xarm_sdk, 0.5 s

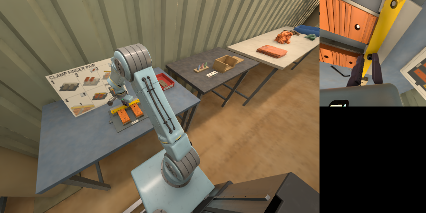R 579 70 67, -1 0 -100, 83 56 -1, 21. Base. Camera 5 142 636, 55 -36 -76, -55 -84 0
arm.set_servo_cartesian([579.4, 70.1, 66.9, -179.6, -0.3, 123.7])
arm.set_gripper_position(242)
base.move(0.0, 0.0, 0.0)

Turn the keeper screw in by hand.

arm.set_servo_cartesian([571.4, 40.1, 96.0, -179.6, -0.3, 124.6])
base.move(0.0, -0.1, 0.0)
